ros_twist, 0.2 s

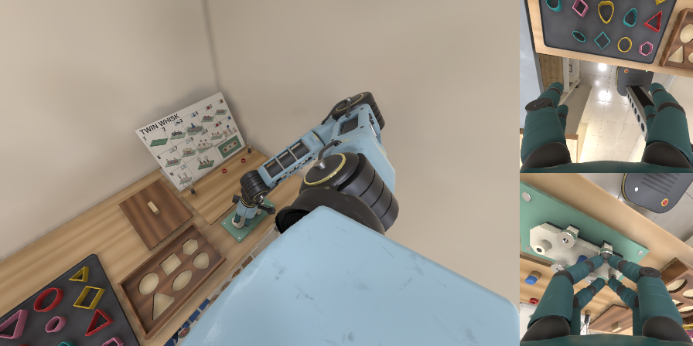R 311 -280 69, 21 6 -98, -33 95 -1, 4, tips 19 -11 131, 19 10 131, -19 10 131, -19 -10 131. L 327 364 289, 0 0 -100, 0 -100 0, 112, tips 19 66 131, 19 -66 131, -19 -66 131, -19 66 131. Base. Head -56 51. Camera 93 -62 688, 35 -53 -77, -83 -56 0

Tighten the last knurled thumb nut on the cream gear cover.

right_twist: {linear: {x: -0.001, y: -0.001, z: 0.012}, angular: {x: 0.00, y: 0.00, z: 0.00}}
right_gripper: {position: 0.001}
right_thumb: {thumb_x: 0.000, thumb_y: 0.000, thumb_z: 0.000}
right_index: {index_x: 0.000, index_y: 0.000, index_z: 0.000}
right_middle: {middle_x: 0.000, middle_y: 0.000, middle_z: 0.000}
right_ring: {ring_x: 0.000, ring_y: 0.000, ring_z: 0.000}
left_twist: {linear: {x: 0.000, y: 0.000, z: 0.000}, angular: {x: 0.00, y: 0.00, z: 0.00}}
left_gripper: {position: 0.112}
left_thumb: {thumb_x: 0.000, thumb_y: 0.000, thumb_z: 0.000}
left_index: {index_x: 0.000, index_y: 0.000, index_z: 0.000}
left_middle: {middle_x: 0.000, middle_y: 0.000, middle_z: 0.000}
left_ring: {ring_x: 0.000, ring_y: 0.000, ring_z: 0.000}
cmd_vel: {linear: {x: 0.000, y: 0.000}, angular: {z: 0.00}}
head: {pan: 0.00, tilt: 0.00}
